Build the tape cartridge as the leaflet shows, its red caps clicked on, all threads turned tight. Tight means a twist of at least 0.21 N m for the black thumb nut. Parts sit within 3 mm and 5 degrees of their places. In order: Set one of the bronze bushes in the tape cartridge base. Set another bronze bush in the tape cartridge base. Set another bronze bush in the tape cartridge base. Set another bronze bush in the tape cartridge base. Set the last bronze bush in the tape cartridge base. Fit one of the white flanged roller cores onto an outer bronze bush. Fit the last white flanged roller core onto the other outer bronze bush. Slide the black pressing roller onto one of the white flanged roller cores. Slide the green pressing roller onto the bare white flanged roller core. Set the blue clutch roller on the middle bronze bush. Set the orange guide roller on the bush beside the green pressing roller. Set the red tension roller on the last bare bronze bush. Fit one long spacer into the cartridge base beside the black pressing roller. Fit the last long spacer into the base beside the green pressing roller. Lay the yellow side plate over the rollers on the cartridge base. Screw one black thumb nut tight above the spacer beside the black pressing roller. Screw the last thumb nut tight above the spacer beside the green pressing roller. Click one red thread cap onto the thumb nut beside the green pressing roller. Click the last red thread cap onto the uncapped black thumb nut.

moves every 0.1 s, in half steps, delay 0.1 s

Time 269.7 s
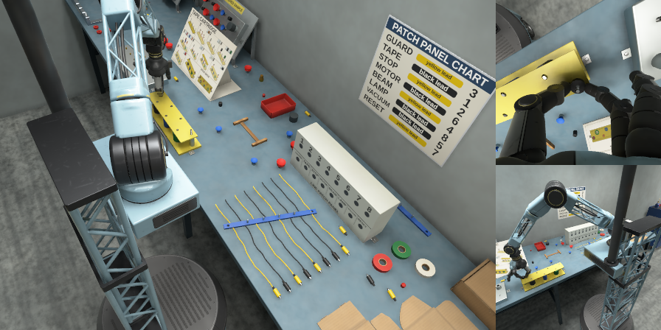C549 R412784604501600499493501600023t500474676i530598675m500521677r470598675e411632523

R498500500500528500500t500515495i500498501m500481493
Rt500516494m500479491
Rt500518494m500476490
Rt500518493m500475489
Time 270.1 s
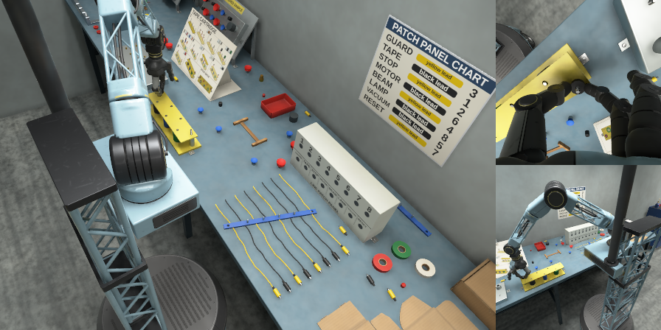C549 R412784603501600499511501599021t500476675i530595676m500520677r470594676e408633523

hold
R500500500500508500500
R500500500500522500500
R500500500502530500500
R500500500502534500500
R500502500500534500500
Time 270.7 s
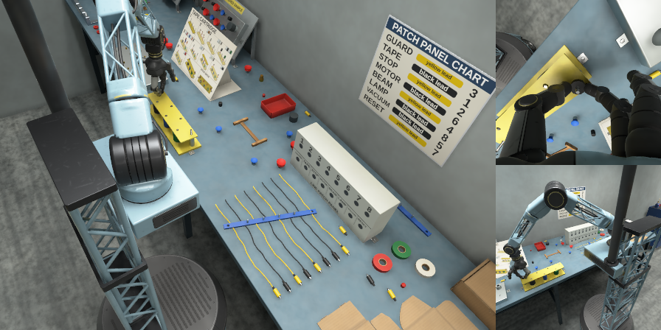C549 R412784603500600499520501598021t500476675i530595676m500520677r470594676e407633523

R500502500500534500500
R500502500500526500500
hold
hold
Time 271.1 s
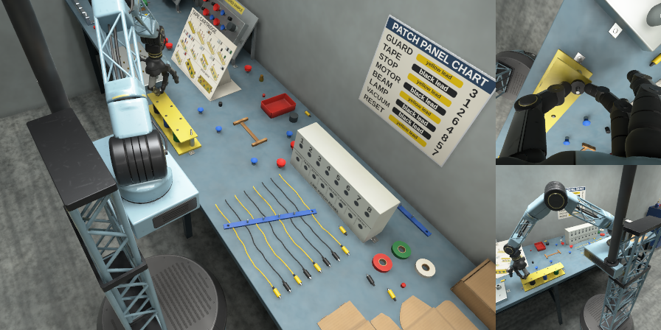C549 R412784603500600500543500590022t500475675i530595676m500521677r470594676e404634522

Rt500517494m500475490
R500500500t500508497m500488496
R500498500t500499500m500499500e490502498
Rm500501500
R500498500
